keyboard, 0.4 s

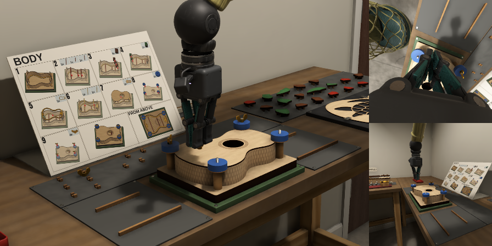R 14 413 1100, -1 100 0, -73 -1 68, 2. Base. Camera 1437, -1 33 94, 100 4 0

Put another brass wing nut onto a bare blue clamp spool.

> d28 f7 s9 q3 x2
